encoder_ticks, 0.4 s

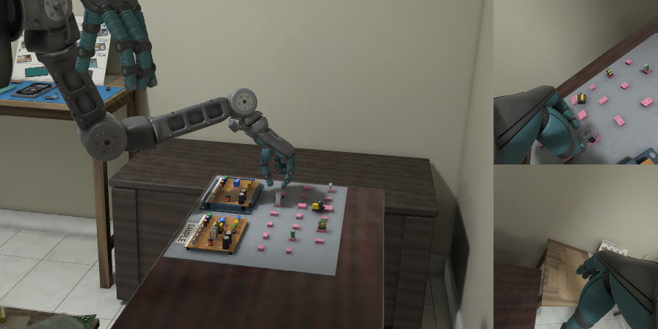R joints 98 24 -70 82 -118 93 -127, 632 -71 507, 0 0 -100, 100 0 0, 96, tips 15 -12 123, 21 106 124, 4 106 125, -13 107 122. L joints 4 16 62 87 26 -72 -36, 338 707 57, 1 0 -100, -89 -45 0, 10, tips 15 -29 124, 15 -64 125, 6 -44 75, -10 -40 66. Torso joints 443. Base. Camera 1262 -611 682, -58 74 -34, 78 62 2
3158,2317,1251,2986,711,3105,606,96,15,-12,123,21,106,124,4,106,125,-13,107,122,2091,2231,2751,3033,2344,1226,1634,10,15,-29,124,15,-64,125,6,-44,75,-10,-40,66,443,0,0,2048

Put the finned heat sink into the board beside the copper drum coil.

3157,2317,1251,2986,711,3105,607,96,15,-12,123,21,106,124,4,106,125,-13,107,122,2097,2223,2740,2999,2340,1265,1626,6,15,-34,124,15,-60,125,6,-44,75,-10,-40,65,443,0,0,2048
